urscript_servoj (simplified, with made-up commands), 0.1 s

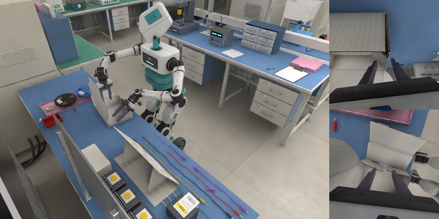R joints 88 13 -83 67 85 -95 -40, 553 -66 880, 1 0 -100, -100 -4 -1, 59. L joints 74 48 -92 113 21 -61 87, 607 165 860, 81 -10 -58, 4 99 -12, 52. Torso joints 293. Base. Camera 1125 1333 1909, -51 -60 -62, -76 65 0
right: servoj([1.5397, 0.2336, -1.4463, 1.1637, 1.4918, -1.6593, -0.6897])
right: rq_move(137)
left: servoj([1.2957, 0.8302, -1.6006, 1.9738, 0.3711, -1.0576, 1.5160])
left: rq_move(151)
set_torso([0.293])
set_base([0.000, 0.000, 0.0000])

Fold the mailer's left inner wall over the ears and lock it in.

right: servoj([1.5234, 0.2311, -1.4559, 1.1513, 1.4877, -1.6498, -0.6979])
right: rq_move(134)
left: servoj([1.2560, 0.7914, -1.6423, 1.9598, 0.2181, -1.1415, 1.5251])
left: rq_move(159)
set_base([0.000, 0.000, 0.0002])
